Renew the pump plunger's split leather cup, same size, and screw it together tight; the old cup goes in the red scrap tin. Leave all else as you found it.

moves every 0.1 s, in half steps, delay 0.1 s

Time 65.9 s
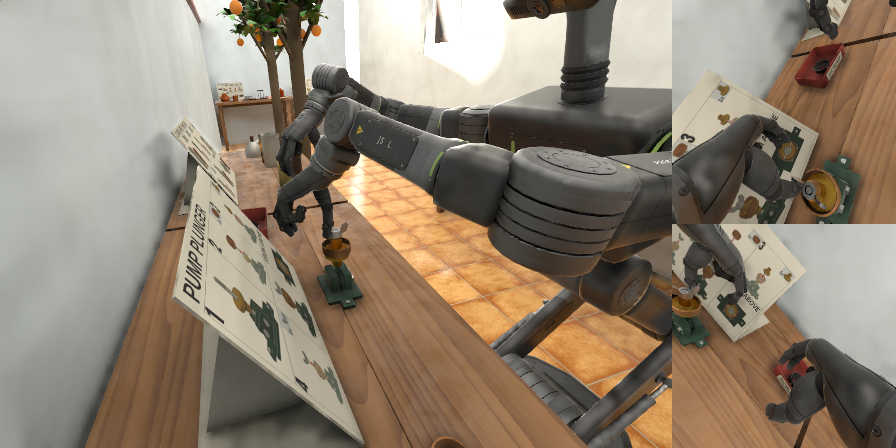C524 R479555454500600500419500442062t515508625i524585626m506585625r490540566l479539560e543536526 L484568397501600500594499467056t511492624i524420625m507421625r490460566l478461560e550530322

L549498531t504493500
L557498508t507495501
L559500486t509499501
L543500463t508504501
L523502447t506506501
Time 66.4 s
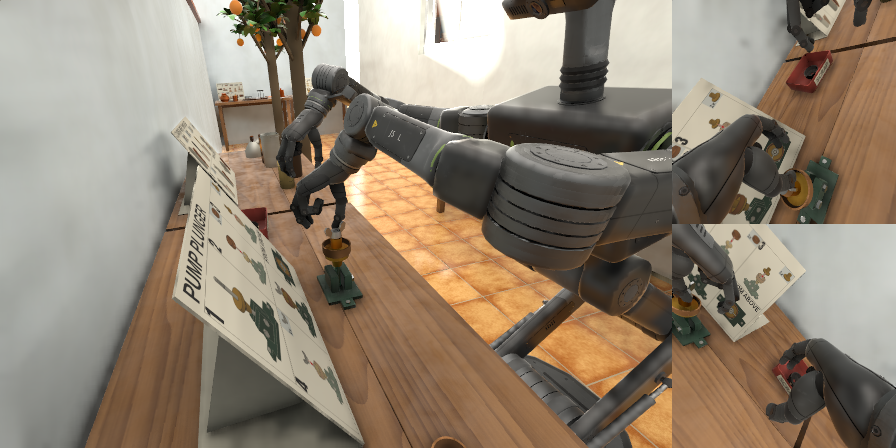C524 R479555455500600499419500442062t515508625i524585626m506585625r490540566l479539560e543536526 L493568402500600500594500467043t513479624i524420625m507421625r490460566l478461560e550530322

L495500444t502506501e519500463
L474498451t499506500
L456498470t496505500
L449500491t494504500
L451498516t493501500
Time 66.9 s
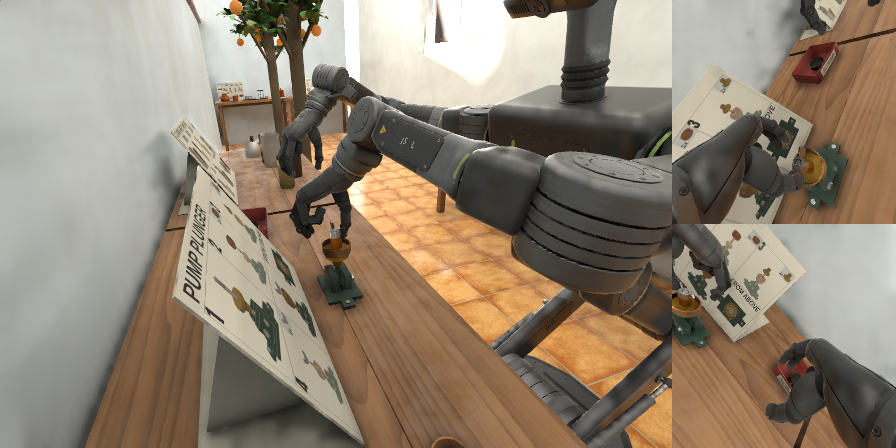C524 R479554454500600499419500442062t515508625i524585626m506585625r490540566l479539560e543535526 L491568392500600500594500467052t521488625i524420625m507421625r490460566l478461560e553530315

L463498538t494497500
L485496550t496494500
L511496555t498493500
L533496544t501492500
L552498529t504493500
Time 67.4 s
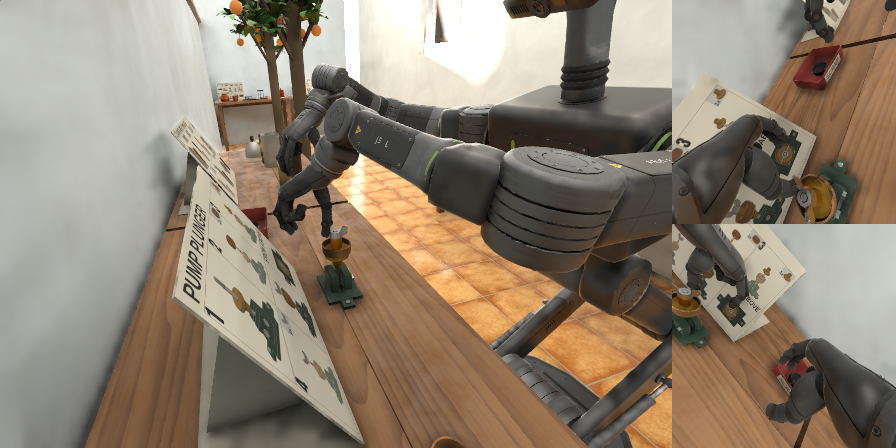C524 R479555454500600499419500442062t515508625i524585626m506585625r490540566l479539560e543535526 L484569399501600500594499467054t510490624i524420625m507421625r490460566l478461560e549531324

L558498506t507495500e507492481
L558500484t509499500e514492464
L541500461t507504500
L521502447t505506500
L495500444t501506501
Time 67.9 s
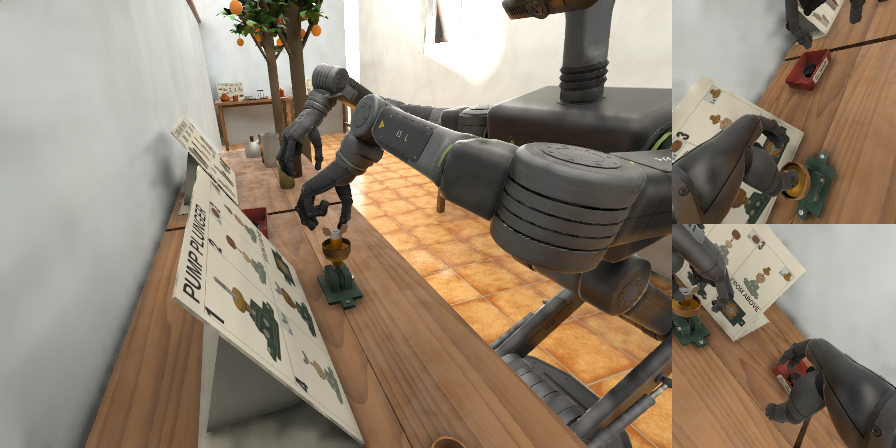C524 R479555455500600499419500442062t515508625i524585626m506585625r490540566l479539560e543536526 L494568401500600500594500467043t515479624i524420625m507421625r490460566l478461560e551529319

L473498455t499506501
L458498472t497505501
L455498492t495503500
L462498508t494500500
L471498517t494497499
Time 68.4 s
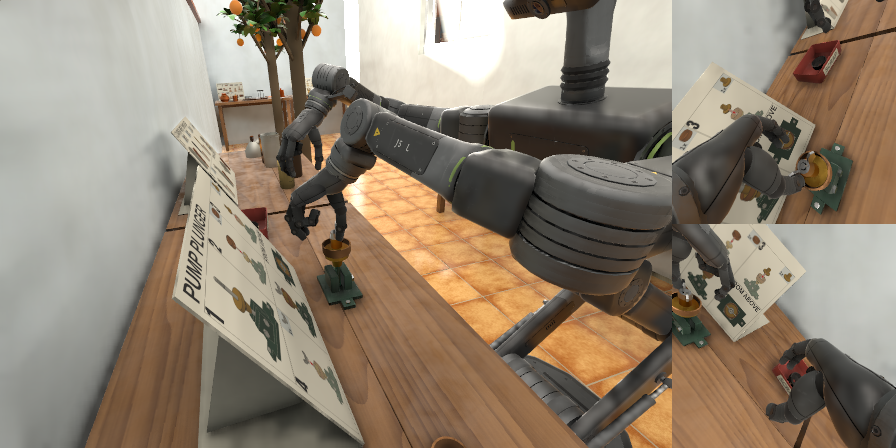C524 R479554454500600499419500442062t515508625i524585626m506585625r490540566l479539560e543536526 L489569392501600500594500467054t520490625i524420625m507421625r490460566l478461560e553531316

L481498517t495494499
L489496514t496490499
L494496509t498487500
Lt499484500
Lt501482500
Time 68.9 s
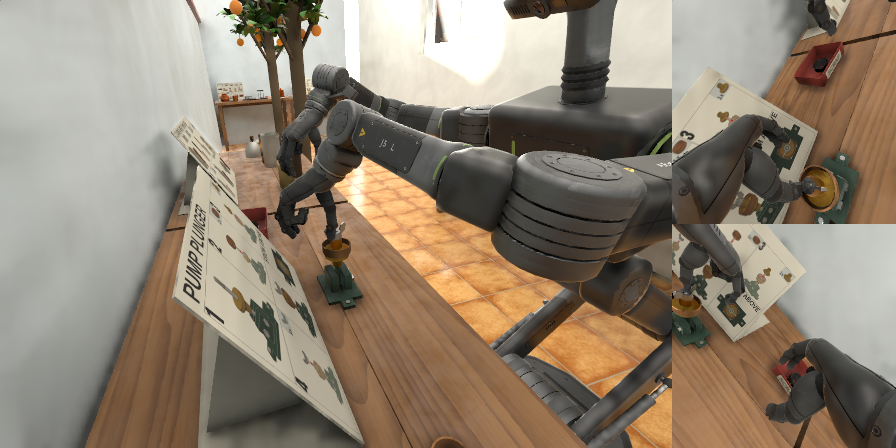C524 R479554454500600500419500442062t515508625i524585625m506585625r490540566l479539560e543536526 L485569395501600500594499467061t513497624i524420625m507421625r490460566l478461560e551531320

Lt502480500
Lt503479499
Lt503478499
Lt504477498
Lt505477498
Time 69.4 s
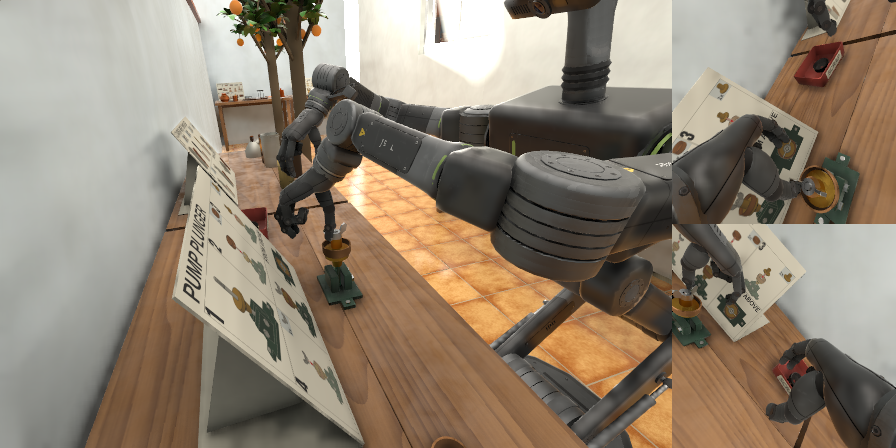C524 R479554454500600499419500442062t515508625i524585626m506585625r490540566l479539560e543536526 L485569395501600500594499467057t512493624i524420625m507421625r490460566l478461560e551531320

Lt506477498
L496496510
L494496521t506478497
L492496533t507478497
L491496539
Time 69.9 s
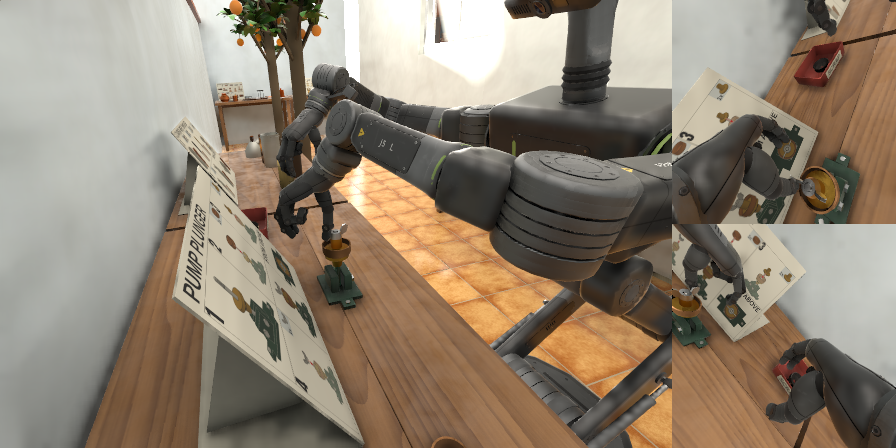C524 R479554454500600500419500442062t515508625i524585626m506585625r490540566l479539560e543536526 L485569395501600500594499467052t512488624i524420625m507421625r490460566l478461560e550531321

L493494539t511476497
L498494536t515474497
L501494531t519471497
L501494529t521470497
Lt523470496
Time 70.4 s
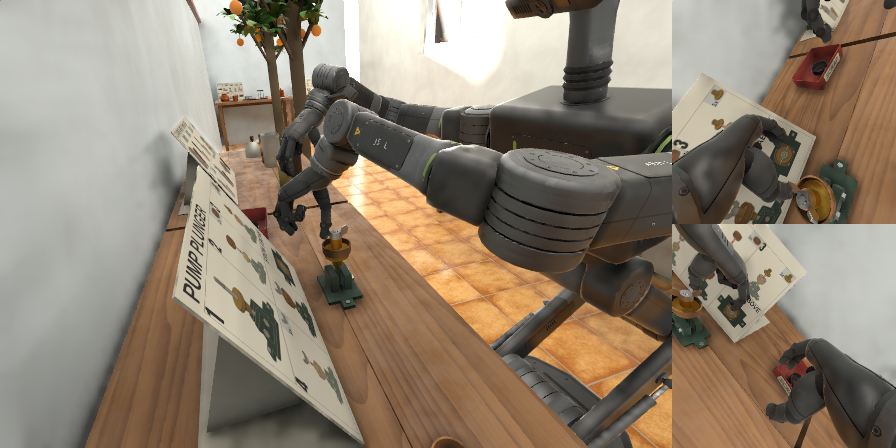C524 R479554453500600500419500442062t515508625i524585626m506585625r490540566l479539560e543536526 L484569399501600499594499467055t503491623i524420625m507421625r490460566l478461560e549531325

Lt525469496
Lt527469495
Lt528469495
Lt529469495
hold
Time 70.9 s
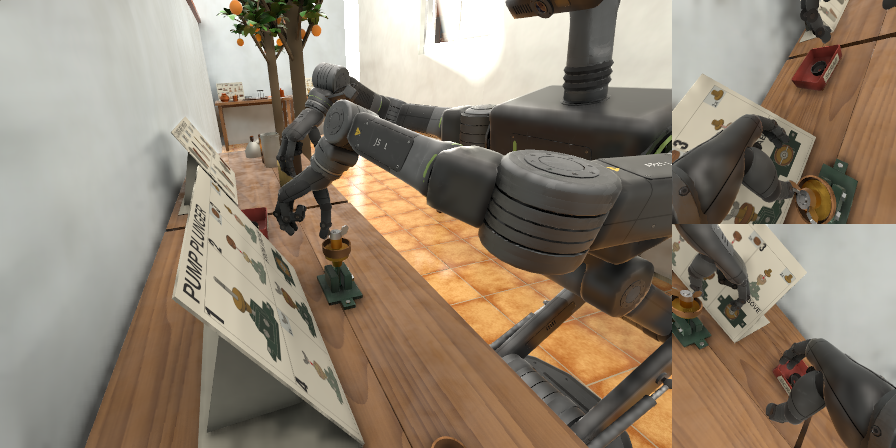C524 R479554453500600500419500442062t515508625i524585626m506585625r490540566l479539560e543536526 L484569398500600499594500466054t506490623i524420625m507421625r490460566l478461560e549531325

Lt528469494e495488517
L505492515t528469494
L509492497
L511484484t527469493
L510472479t523474493i500499500m500498500
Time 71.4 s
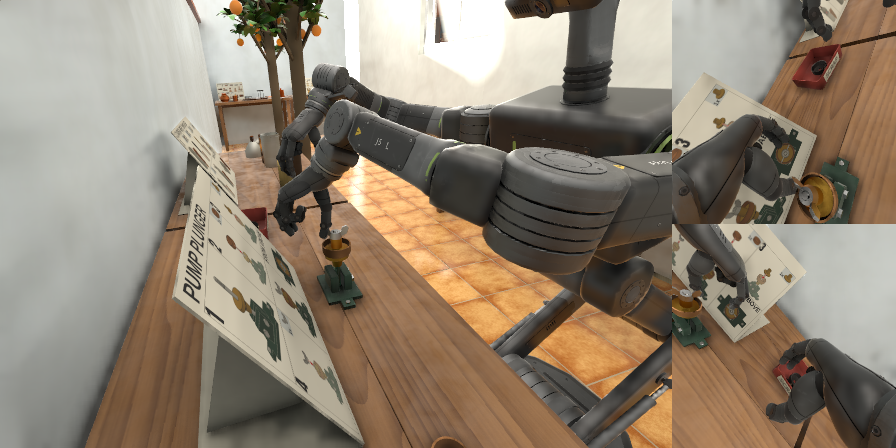C524 R479554454500600500419500442062t515508625i524585626m506585625r490540566l479539560e543536526 L484569397500600500594500466049t513485624i524420625m507421625r490460566l478461560e550530323

L511444484t520485495i500493500m500493500
L515420493t515500499i500490500m500490500
L531424471t492524505i500492500
L552440446t484528505e531468449
L572464423t484523503
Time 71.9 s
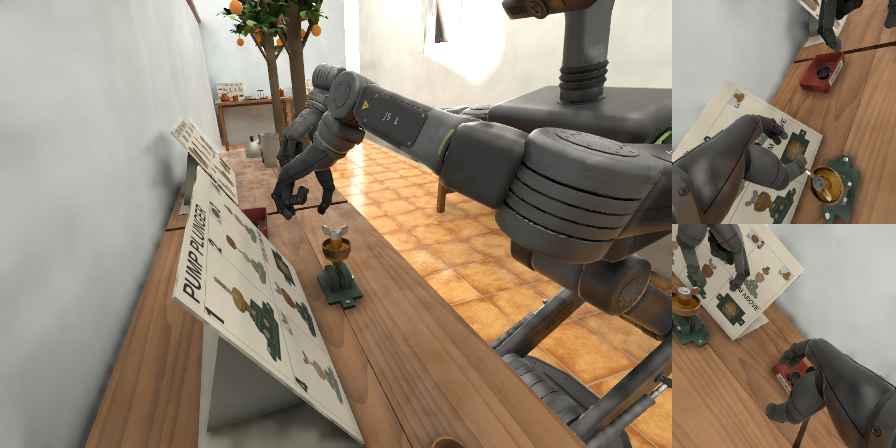C524 R479554456500600499419500442062t515508625i524585626m506585625r490540566l479539560e544536526 L487557393500600500594500466046t535473622i524412625m507412625r490460566l478461560e552525318

L581476419t487512500
L583484419t493505500
L583486419
L583488421
L581488421e573502430
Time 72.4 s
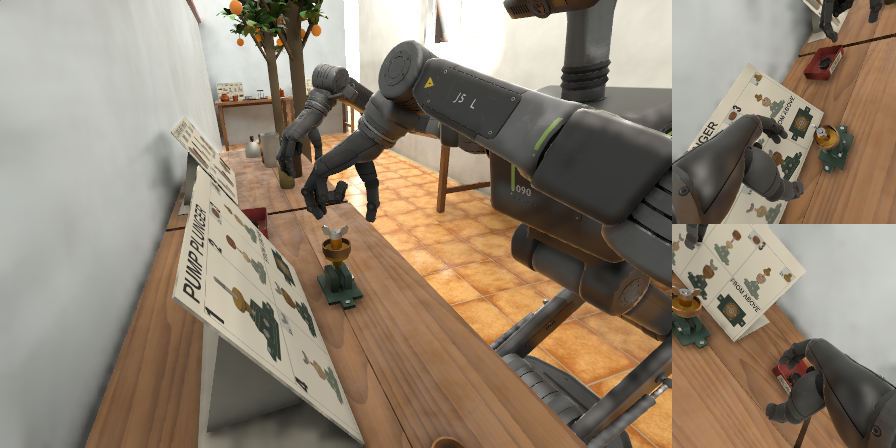C524 R479554454500600499419500442062t515508625i524585626m506585625r490540566l479539560e543536526 L504552374499600500594501467069t516496624i524411625m507411625r490460566l478461560e565524299

L571490433e567502441
L554492446e554502457
L531496471e530502477
L515496486
hold
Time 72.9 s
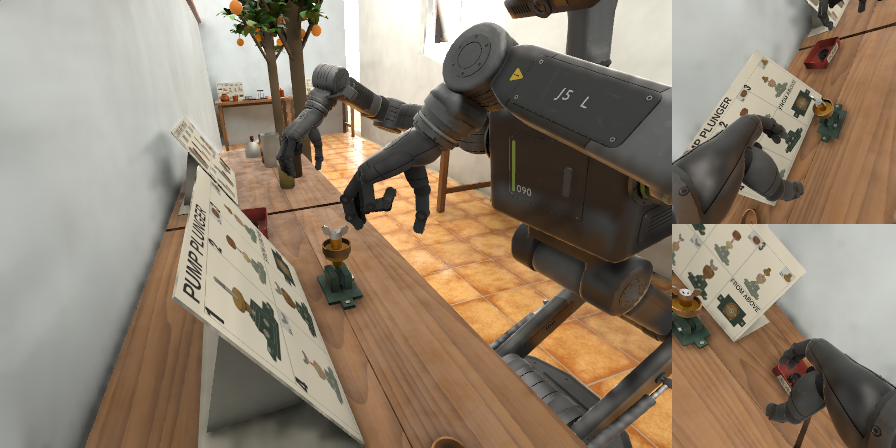C524 R479554454500600499419500442062t515508625i524585626m506585625r490540566l479539560e543536526 L518550360500600500594501467070t516496624i524411625m507411625r490460566l478461560e579525286

hold
hold
hold
hold
hold
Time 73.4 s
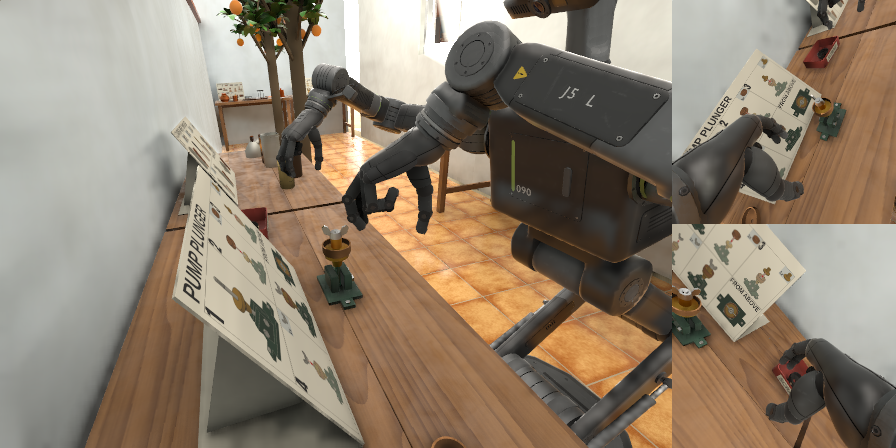C524 R479554454500600499419500442062t515508625i524585625m506585625r490540566l479539560e543536526 L518550360500600500594500467070t516496624i524411625m507411625r490460566l478461560e580524286

hold
hold
hold
hold
hold
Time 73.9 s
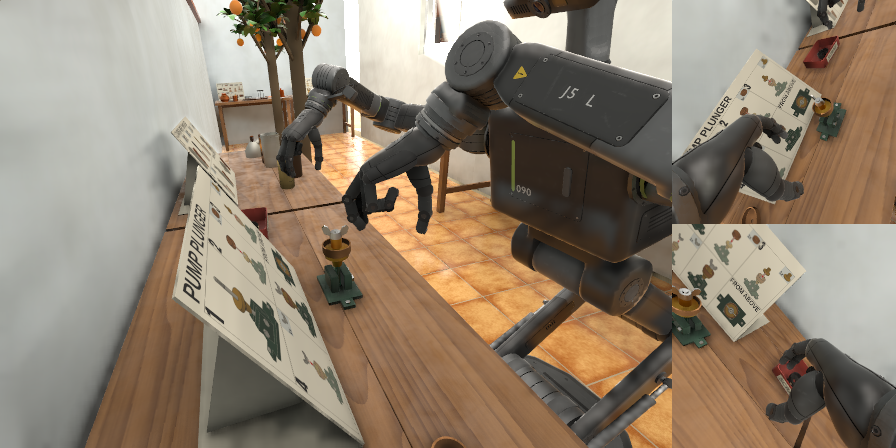C524 R479554454500600499419500442062t515508625i524585625m506585625r490540566l479539560e543536526 L518550360500600500594500467070t516496624i524411625m507411625r490460566l478461560e580524286

done
